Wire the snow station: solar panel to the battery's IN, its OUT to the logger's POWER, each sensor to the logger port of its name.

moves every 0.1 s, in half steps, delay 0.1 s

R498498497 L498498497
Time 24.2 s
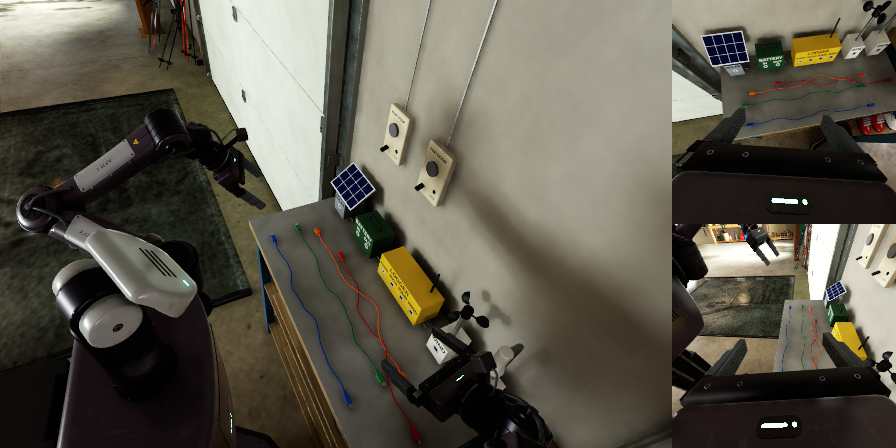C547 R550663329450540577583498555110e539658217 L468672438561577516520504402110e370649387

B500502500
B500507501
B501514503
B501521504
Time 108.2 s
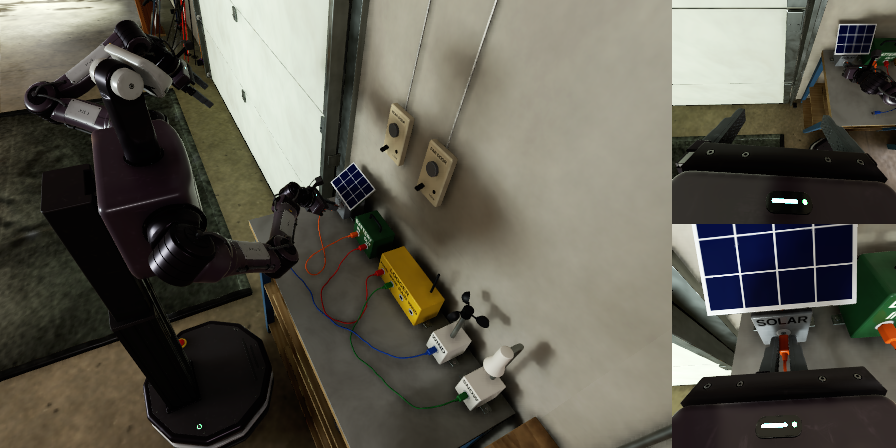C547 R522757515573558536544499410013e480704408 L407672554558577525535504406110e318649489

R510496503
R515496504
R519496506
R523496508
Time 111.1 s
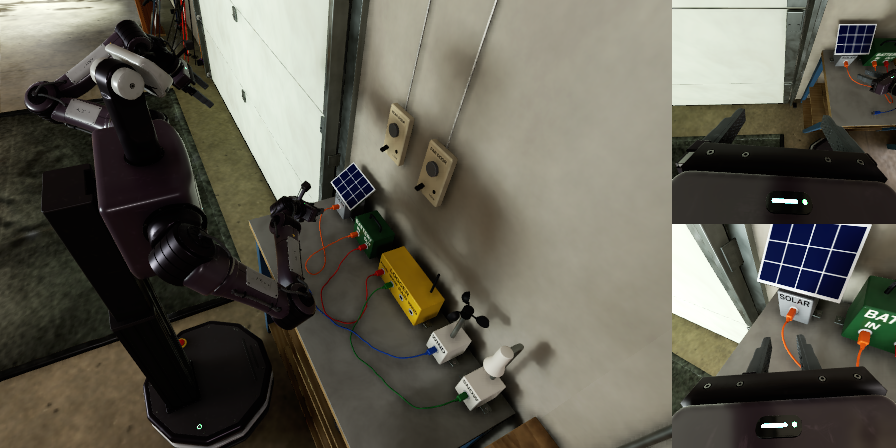C547 R504744497546558567583499445036e493707373 L407672554558577525535504406110e318649489

R473506443498464501500
R473506443498464501500
R475506442498464501500
R475506442498464501500
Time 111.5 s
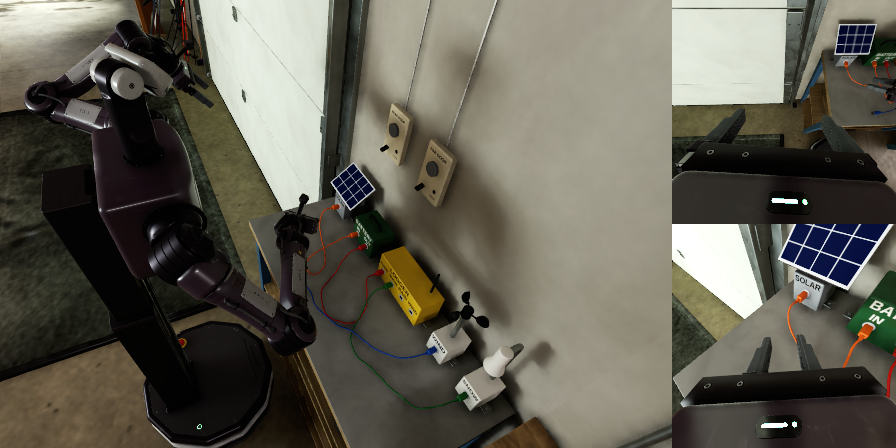C547 R498746485525559576595498470036e494705355 L407672554558577525535504406110e318649489

R475504442498464501500
R474504440498462501500
R475504439498462501500
R475506439498464501500
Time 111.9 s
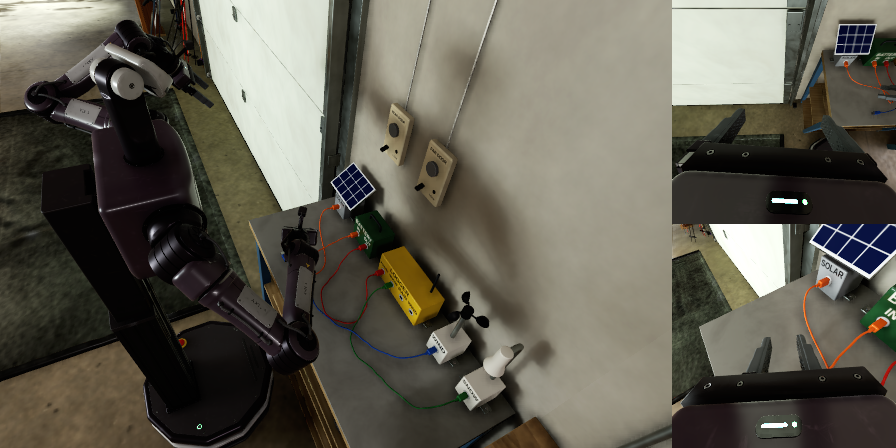C547 R493747472503561579600499498036e495697342 L407672554558577525535504406110e318649489

R474506440498464501500
R471508440498464501500
R472512441498464501500
R471520450498466501500
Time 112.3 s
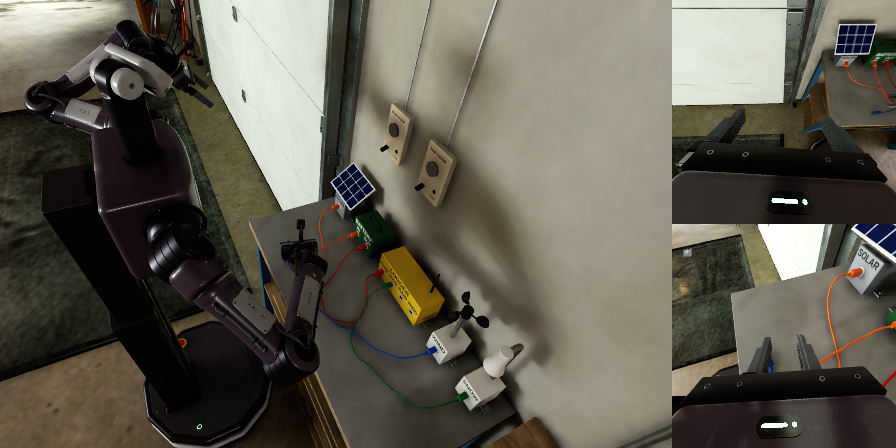C547 R487749459481562576597499525036e496690333 L407672554558577525535504406110e318649489

R471526464498470501500
R473532487500476500500
R479532505500482500500
R486520508
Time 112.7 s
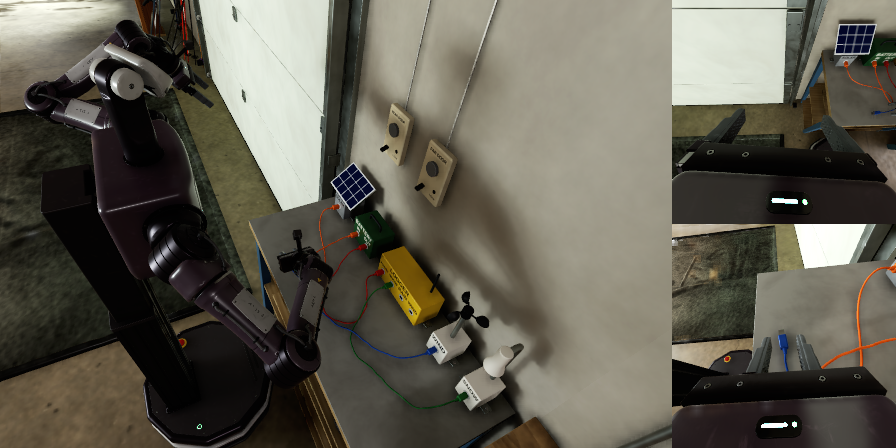C547 R481755453465562570589500545036e496689332 L407672554558577525535504406110e318649489

hold
hold
hold
R498514504499498498500
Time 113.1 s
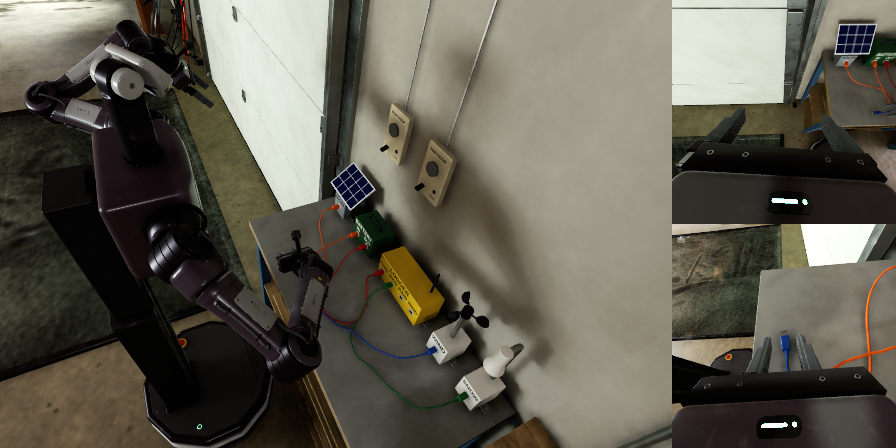C547 R480757454463562569588500547036e497690335 L407672554558577525535504406110e318649489

R494528512
R492530513500500500500
R494526509
R496520505
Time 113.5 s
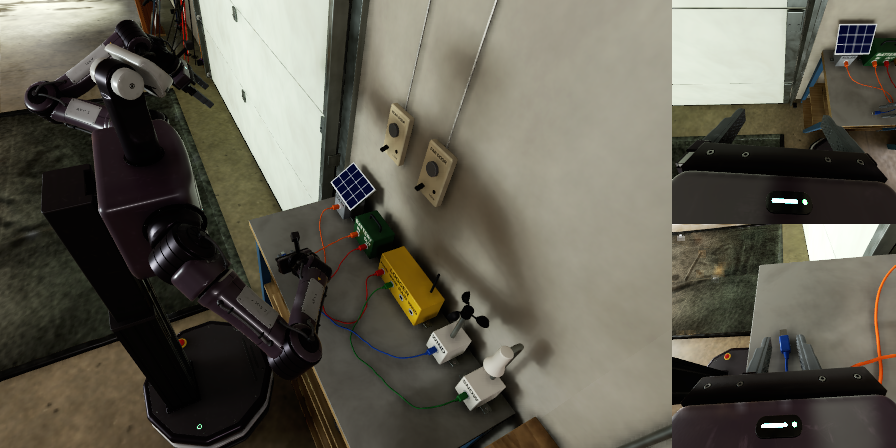C547 R479762457463563569588500547036e497693338 L407672554558577525535504406110e318649489

R495514504
hold
hold
R500498497500500500464
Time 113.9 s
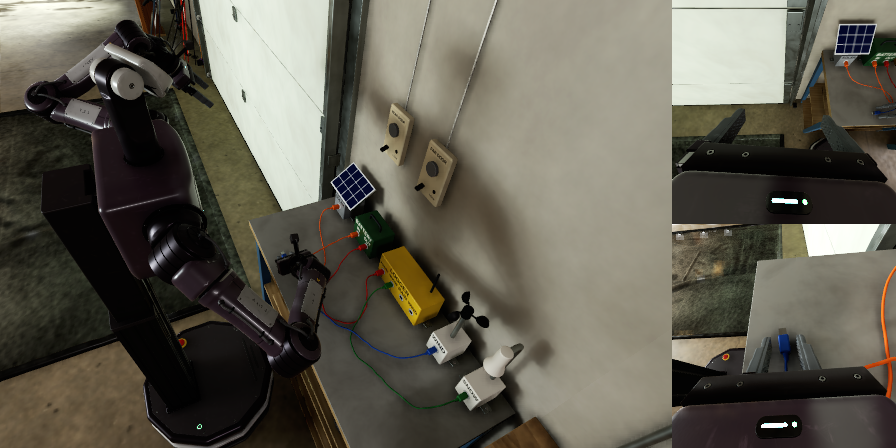C547 R478765458463562569588500547036e496695340 L407672554558577525535504406110e318649489

hold
hold
hold
hold
hold
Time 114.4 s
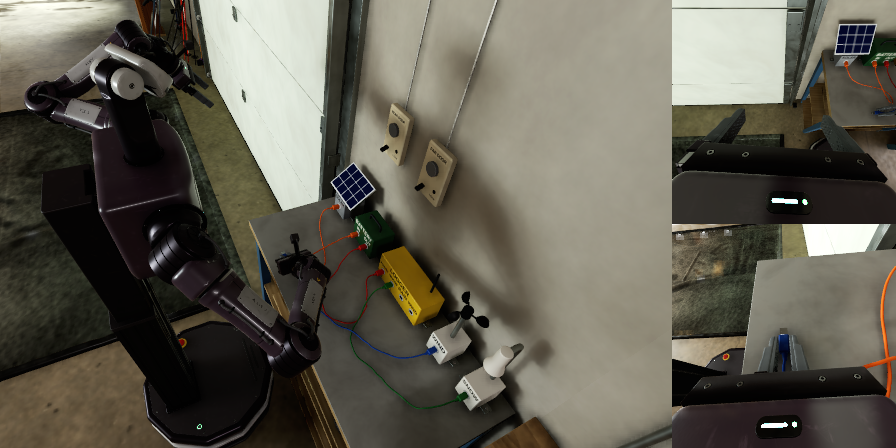C547 R479765458463562569588500547015e496695340 L407672554558577525535504406110e318649489

R498496497
R501476494500506500500
R506452491500514500500
R512430486502522499500
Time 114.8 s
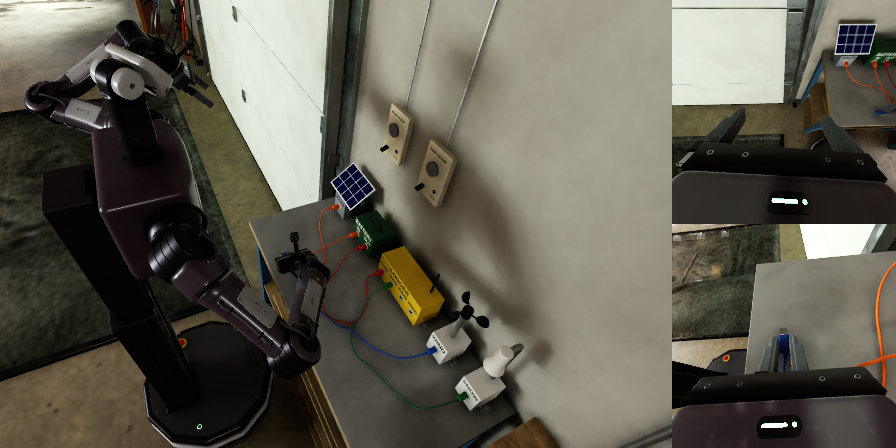C547 R479762457465563570590500544015e496694338 L407672554558577525535504406110e318649489

R517420480502528499500
R534422468500532500500
R551432455501536502500
R567456446503538500500
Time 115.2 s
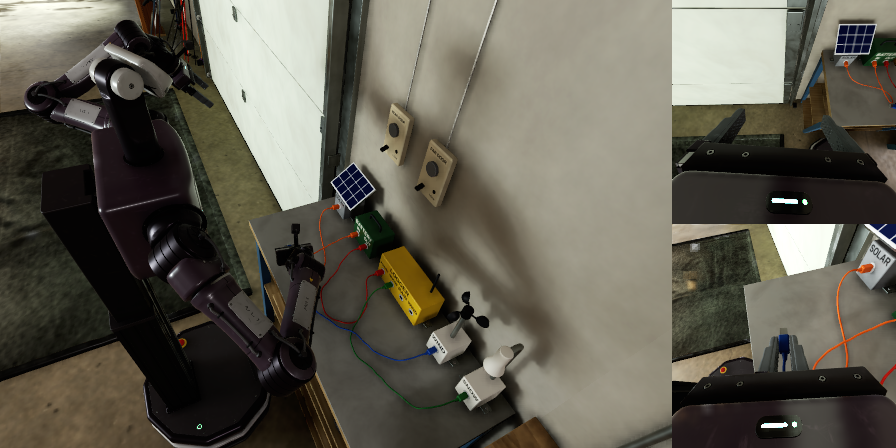C547 R485745452482563576597500523015e494687327 L407672554558577525535504406110e318649489

R576482437502538499500
R583496434500536500500
R585502433500536500500
R584506432500538500500
